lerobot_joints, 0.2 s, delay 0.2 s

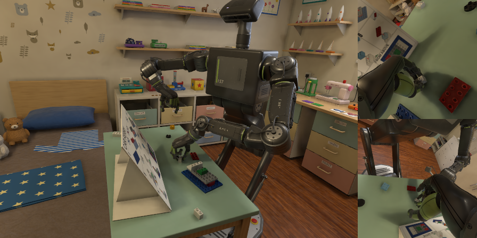R joints 63 68 -66 123 115 -81 -70, 292 -204 215, 0 0 -100, -53 85 0, 34, tips 15 13 125, 15 81 126, 6 44 75, -10 40 66, -21 39 60. L joints 48 22 -90 108 26 -57 38, 336 -67 20, 0 0 -100, -55 83 1, 10, tips 15 -33 124, 23 -59 125, 6 -59 125, -10 -40 64, -21 -40 57. Torso joints 410. Base. Camera 977 558 553, -66 -67 -35, -72 69 4
{"right_j1.pos": 62.8, "right_j2.pos": 67.5, "right_j3.pos": -65.9, "right_j4.pos": 123.1, "right_j5.pos": 115.4, "right_j6.pos": -81.0, "right_j7.pos": -70.2, "right_grip.pos": 36, "right_thumb_x.pos": 15.4, "right_thumb_y.pos": 12.8, "right_thumb_z.pos": 124.6, "right_index_x.pos": 14.6, "right_index_y.pos": 81.0, "right_index_z.pos": 125.6, "right_middle_x.pos": 6.1, "right_middle_y.pos": 43.6, "right_middle_z.pos": 74.5, "right_ring_x.pos": -9.8, "right_ring_y.pos": 40.1, "right_ring_z.pos": 65.7, "right_little_x.pos": -21.4, "right_little_y.pos": 39.1, "right_little_z.pos": 59.5, "left_j1.pos": 47.5, "left_j2.pos": 22.0, "left_j3.pos": -90.4, "left_j4.pos": 108.2, "left_j5.pos": 25.6, "left_j6.pos": -56.6, "left_j7.pos": 38.2, "left_grip.pos": 11, "left_thumb_x.pos": 15.2, "left_thumb_y.pos": -33.4, "left_thumb_z.pos": 123.7, "left_index_x.pos": 23.4, "left_index_y.pos": -59.2, "left_index_z.pos": 125.1, "left_middle_x.pos": 5.9, "left_middle_y.pos": -58.7, "left_middle_z.pos": 125.0, "left_ring_x.pos": -9.7, "left_ring_y.pos": -40.1, "left_ring_z.pos": 64.0, "left_little_x.pos": -21.1, "left_little_y.pos": -39.5, "left_little_z.pos": 57.1, "t1.pos": 409.8, "forward.pos": 0.0, "left.pos": 0.0, "turn_left.pos": 0.0}

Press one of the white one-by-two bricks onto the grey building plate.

{"right_j1.pos": 62.8, "right_j2.pos": 67.5, "right_j3.pos": -65.9, "right_j4.pos": 123.1, "right_j5.pos": 115.4, "right_j6.pos": -81.0, "right_j7.pos": -70.2, "right_grip.pos": 36, "right_thumb_x.pos": 15.3, "right_thumb_y.pos": 12.8, "right_thumb_z.pos": 124.6, "right_index_x.pos": 14.6, "right_index_y.pos": 81.2, "right_index_z.pos": 125.5, "right_middle_x.pos": 6.1, "right_middle_y.pos": 43.8, "right_middle_z.pos": 74.1, "right_ring_x.pos": -9.9, "right_ring_y.pos": 40.4, "right_ring_z.pos": 64.9, "right_little_x.pos": -20.7, "right_little_y.pos": 39.5, "right_little_z.pos": 59.0, "left_j1.pos": 50.1, "left_j2.pos": 22.4, "left_j3.pos": -88.5, "left_j4.pos": 112.6, "left_j5.pos": 28.7, "left_j6.pos": -60.9, "left_j7.pos": 38.5, "left_grip.pos": 0, "left_thumb_x.pos": 17.9, "left_thumb_y.pos": -53.1, "left_thumb_z.pos": 116.5, "left_index_x.pos": 21.4, "left_index_y.pos": -48.2, "left_index_z.pos": 121.1, "left_middle_x.pos": 5.5, "left_middle_y.pos": -49.0, "left_middle_z.pos": 120.5, "left_ring_x.pos": -9.6, "left_ring_y.pos": -40.0, "left_ring_z.pos": 59.2, "left_little_x.pos": -20.2, "left_little_y.pos": -40.6, "left_little_z.pos": 54.4, "t1.pos": 409.8, "forward.pos": 0.0, "left.pos": -0.1, "turn_left.pos": 0.0}
